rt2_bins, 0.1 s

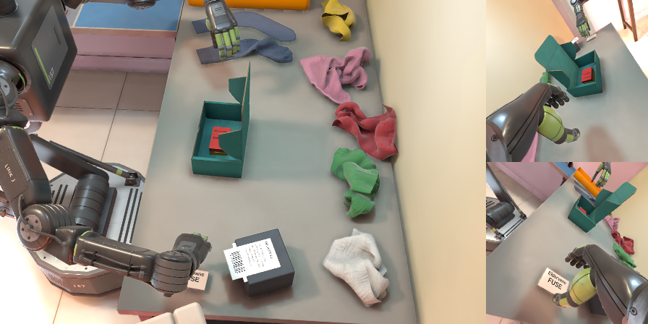R 485 -457 826, 0 0 -100, 11 99 0, 71, tips 15 4 124, 21 90 126, 4 90 125, -12 91 122, -27 92 108. L 503 198 912, 8 -15 -99, -42 89 -17, 60, tips 15 -9 125, 21 -85 125, 4 -85 126, -13 -84 122, -27 -87 110. Base. Camera 639 -933 1853, -3 61 -79, 100 6 0

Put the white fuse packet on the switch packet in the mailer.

0 128 128 117 128 128 128 66 128 128 128 128 128 128 128 128 128 128 128 128 128 128 128 128 128 128 128 128 128 94 128 128 128 128 128 128 128 128 128 128 128 128 128 128 128 128 128 128
